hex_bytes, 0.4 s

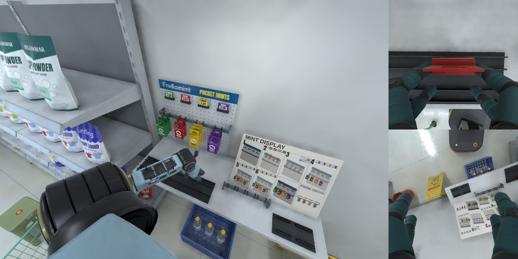R 348 170 22, 0 100 0, -70 0 71, 112, tips 19 -66 131, 19 66 131, -19 66 131, -19 -66 131. L -6 681 435, 13 95 28, 91 0 -42, 54, tips 19 35 131, 19 -35 131, -19 -34 131, -19 34 131. Base. Head 45 40. Camera 762, 0 64 77, 100 0 0

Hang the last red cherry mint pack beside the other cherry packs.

80080080080080080000080080080080080080080080080080080080080A8027E4800800800B0B8007607DD8008E17CD8008DA7D18007267D1800800800800800
